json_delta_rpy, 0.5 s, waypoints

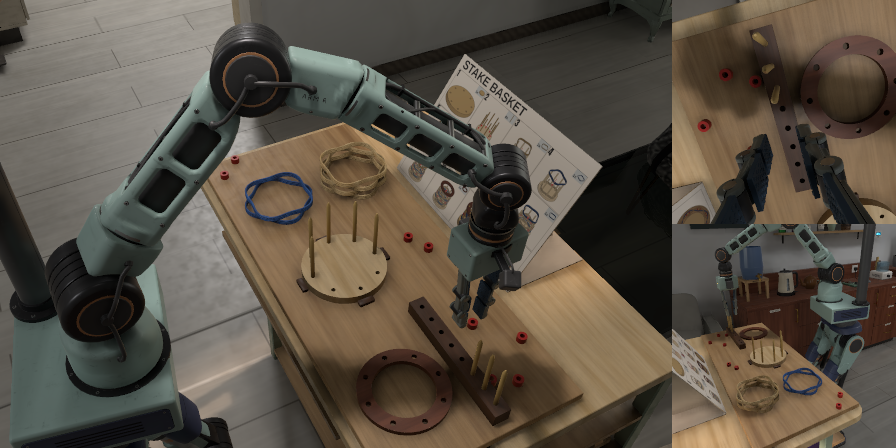R 568 -60 1007, 0 2 -100, -98 -19 0, 28. Base. Camera 164 -657 1874, 21 68 -70, 96 -29 0

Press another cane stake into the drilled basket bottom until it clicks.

{"arm": {"position": {"x": 7.9, "y": -34.6, "z": -38.0}, "rotation": {"roll": -0.2, "pitch": -0.1, "yaw": -0.1}}}
